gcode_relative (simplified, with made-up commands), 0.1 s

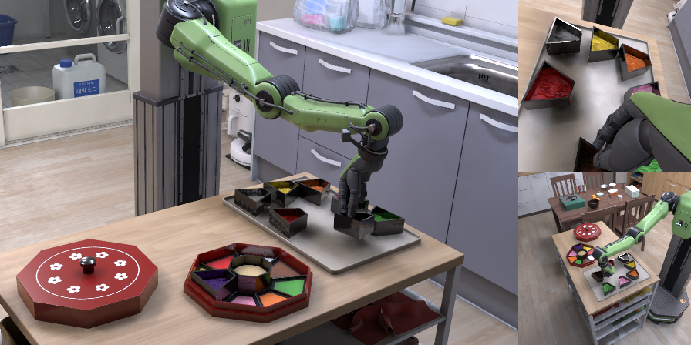R 637 -166 67, 26 -36 -90, -76 49 -42, 0, tips 15 39 125, 24 54 125, 7 53 126, -10 42 57. Base. Camera 1456 -1425 788, -60 69 -39, 74 67 5

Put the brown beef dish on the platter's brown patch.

G91 G1 X-0.6 Y2.7 Z8.1 A-0.5 B0.4 C-0.9 S0.1
